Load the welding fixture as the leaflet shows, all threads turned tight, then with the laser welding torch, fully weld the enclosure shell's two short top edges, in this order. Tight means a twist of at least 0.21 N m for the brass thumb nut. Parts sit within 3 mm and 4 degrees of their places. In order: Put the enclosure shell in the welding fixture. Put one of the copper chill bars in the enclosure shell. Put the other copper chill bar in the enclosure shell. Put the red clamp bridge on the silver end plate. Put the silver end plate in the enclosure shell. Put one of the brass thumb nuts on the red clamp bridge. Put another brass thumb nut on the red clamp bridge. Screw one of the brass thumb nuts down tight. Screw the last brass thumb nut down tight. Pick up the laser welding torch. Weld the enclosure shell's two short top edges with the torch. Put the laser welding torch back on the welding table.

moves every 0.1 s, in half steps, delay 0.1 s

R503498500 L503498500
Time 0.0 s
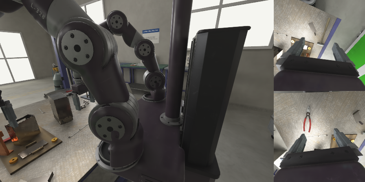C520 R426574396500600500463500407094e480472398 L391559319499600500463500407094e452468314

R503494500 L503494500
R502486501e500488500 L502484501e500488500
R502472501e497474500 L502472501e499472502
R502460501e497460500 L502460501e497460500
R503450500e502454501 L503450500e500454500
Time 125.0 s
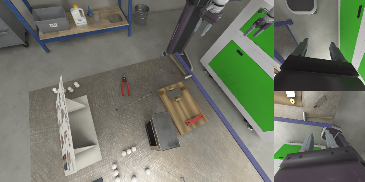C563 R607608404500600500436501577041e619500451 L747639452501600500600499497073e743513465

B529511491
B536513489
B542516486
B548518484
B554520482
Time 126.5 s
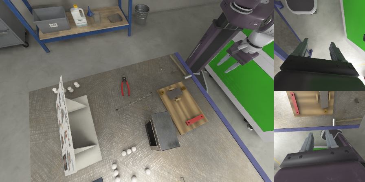C563 R624608334500600500452500588041e643500379 L770639353500600500597500478073e768513368

B560522481
B555520482
B550518484
B545516485
B538514487
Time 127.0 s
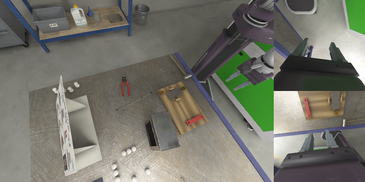C563 R626608312500600500458500591041e648500355 L773639321500600500596500471073e772513336

B531512490
B524509493
B517506495
B510503497
hold
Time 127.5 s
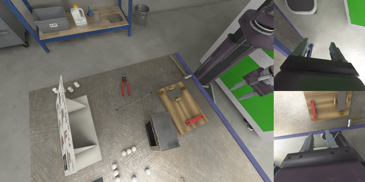C563 R626608302500600500460500592041e649500345 L773639308500600500595500469073e773513323

hold
hold
hold
hold
R500508498
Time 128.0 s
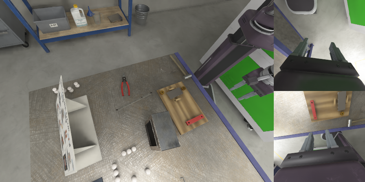C563 R626608302500600500460500592041e649500344 L773639308500600500595500469073e773513323

R496520498
R492540493
R489560487
R487580483
R483594481
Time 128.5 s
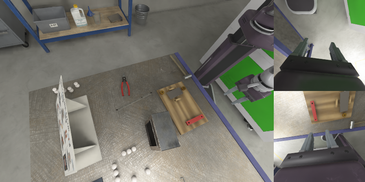C563 R624621299500600500460500592041e645510338 L773639308500600500595500469073e773513323

R483600481
R483600481
R483600479498502502500
R483600479
R481600479
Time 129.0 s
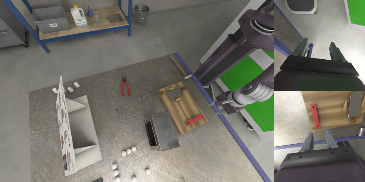C563 R619647294501600501461499592041e639533328 L773639308500600500595500469073e773513323

R481598479
R485588481
R489574485
R491550489
R494530494
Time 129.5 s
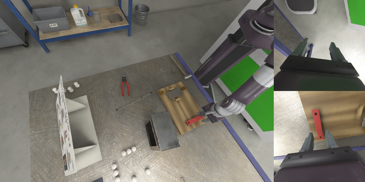C563 R615668289501600501461499592041e637555325 L773639308500600500595500469073e773513323

R498512498
hold
hold
hold
hold
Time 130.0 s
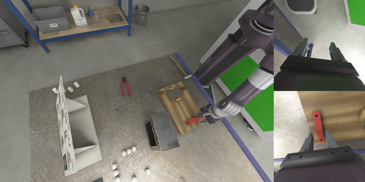C563 R615670289500600500461500592041e637557325 L773639308500600500595500469073e773513323

hold
R500502502
R500510500500502500500
R502520500
R502528502
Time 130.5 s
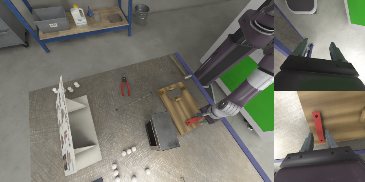C563 R615673288500600500462500592041e637560325 L773639308500600500595500469073e773513323

R502536502
R502540502
R502538502
R500530502
R500520502
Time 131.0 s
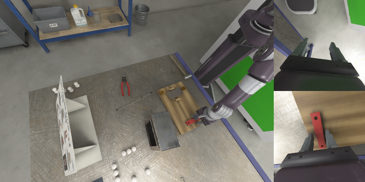C563 R615682288500600501462500592041e637571326 L773639308500600500595500469073e773513323

R500512500
hold
R502500502
hold
hold
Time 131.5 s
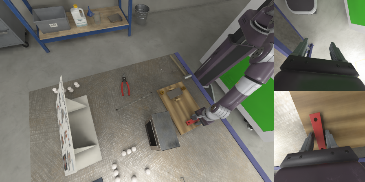C563 R615684288500600500462500592041e637573327 L773639308500600500595500469073e773513323

hold
R500498502500500500460
hold
hold
hold
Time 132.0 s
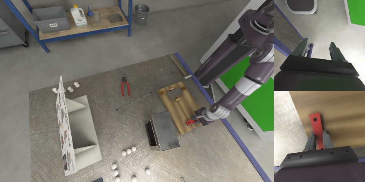C563 R615684288500600500462500592025e637573327 L773639308500600500595500469073e773513323

hold
hold
R502486502
R502474502498502500500
R504454504498506500500 L502496502
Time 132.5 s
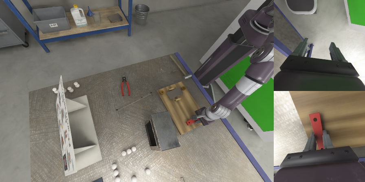C563 R615682288500600500462500593025e637570326 L773639308500600500595500469073e773513323

R509442511500514500500 L504492502
R515434519502530500500 L504490502
R522436530502544500500 L504492502
R528442538502556498500 L502494500
R533448544500566498500 L502496500
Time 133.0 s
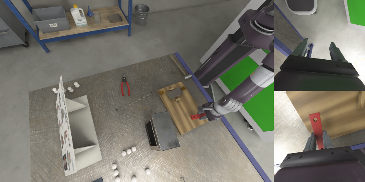C563 R618669293499600499486501599025e637554326 L773638308500600500595500469073e773512324

R535452546500570500500
R535454548502572500500
R535454548502572498500
R533454546502570498500
R533454546502570498500
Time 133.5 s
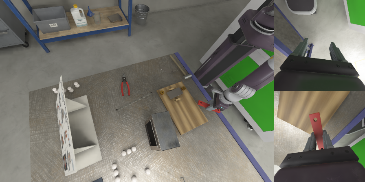C563 R628656306499600499552501585025e641534330 L773637308500600500595500469073e773512324

R535454546502572500500
R535454546500572500500
R535454546500570500500
R535454548502570498500
R533456546502570498500
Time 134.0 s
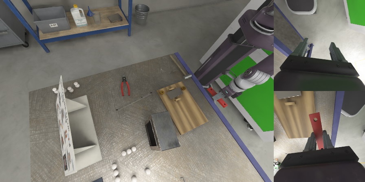C563 R636644317499600499592501538025e646520335 L773637308500600500595500469073e773512324

R529460542502564498500
R526464536500554500500
R518474525500538500500
R513484517500524500500
R505492510502512498500
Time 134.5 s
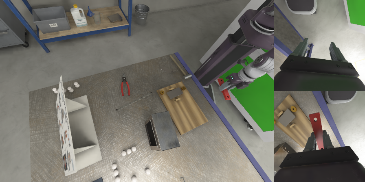C563 R642637325499600500600501499025e649512340 L774637308500600500595500469073e773512324

R502496504
hold
hold
hold
B495498498
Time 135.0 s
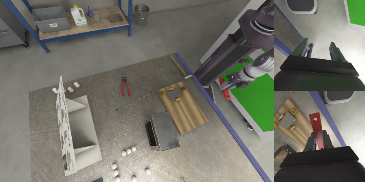C563 R642637325500600501600500495025e650512340 L773637308500600500595500469073e773512324

B487494496
B476490493
R497496510498500500500 B466486490
B457483487
B450479485
